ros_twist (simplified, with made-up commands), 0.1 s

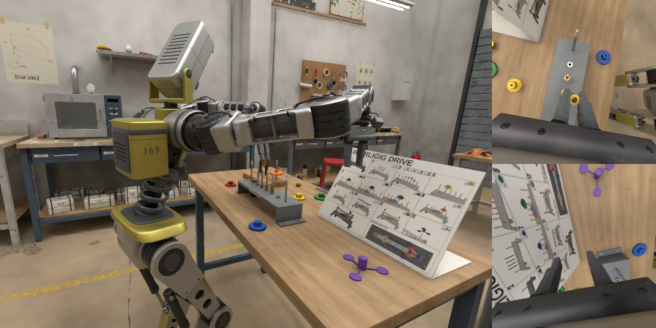R 440 -443 244, 0 0 -100, -95 31 0, 44. L 396 -99 211, -14 -39 -91, -95 32 1, 14. Base. Camera -360 -775 407, 68 70 -22, 72 -69 2

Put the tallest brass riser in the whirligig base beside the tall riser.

right_twist: {linear: {x: 0.000, y: 0.000, z: 0.000}, angular: {x: 0.00, y: 0.00, z: 0.00}}
right_gripper: {position: 0.044}
left_twist: {linear: {x: -0.019, y: -0.217, z: -0.012}, angular: {x: 0.00, y: 0.00, z: 0.00}}
left_gripper: {position: 0.000}
cmd_vel: {linear: {x: 0.000, y: 0.000}, angular: {z: 0.00}}
